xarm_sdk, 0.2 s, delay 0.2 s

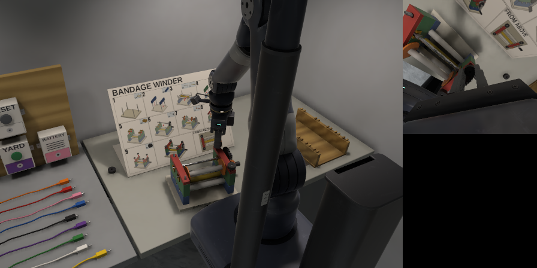R 389 -44 136, 0 0 -100, 83 -56 0, 24. Base. Camera -409 462 851, 71 -39 -59, -46 -89 4
arm.set_servo_cartesian([388.5, -43.6, 136.4, 179.8, -0.2, 55.8])
arm.set_gripper_position(189)
base.move(0.0, 0.0, 0.0)

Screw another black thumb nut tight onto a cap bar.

arm.set_servo_cartesian([387.4, -43.9, 134.1, 179.8, -0.2, 2.1])
arm.set_gripper_position(155)
base.move(-0.2, -0.1, 0.0)
